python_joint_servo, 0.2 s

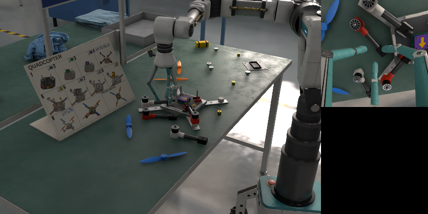R joints 96 12 -91 92 91 -90 -121, 590 81 97, 0 0 -100, -93 -36 0, 38, tips 0 -25 200, 22 12 199, -22 13 200. Torso joints 295. Base. Camera 424 1435 817, 12 -87 -49, -99 -13 0
arm.servo_j([1.675, 0.211, -1.580, 1.608, 1.593, -1.564, -2.119])
arm.gripper.move(0.038)
arm.move_thumb(0.000, -0.025, 0.200)
arm.move_index(0.022, 0.012, 0.199)
arm.move_middle(-0.022, 0.013, 0.200)
torso.move(0.295)
base.move(0.000, 0.000, 0.000)

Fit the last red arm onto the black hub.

arm.servo_j([1.671, 0.181, -1.583, 1.530, 1.586, -1.569, -2.376])
arm.move_middle(-0.021, 0.013, 0.200)
